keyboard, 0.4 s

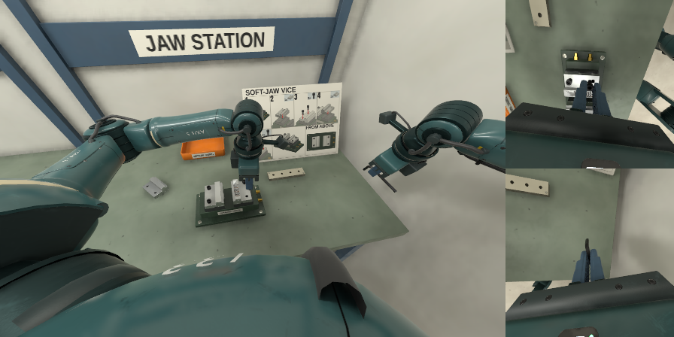R 346 346 325, 10 93 36, 86 -26 44, 5. L -10 386 314, 0 100 0, 1 0 -100, 12. Base. Head 20 46. Camera 521, 0 72 69, 100 0 0

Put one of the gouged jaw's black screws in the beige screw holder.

R> x5 L> d49 w57 i1 q21 x12
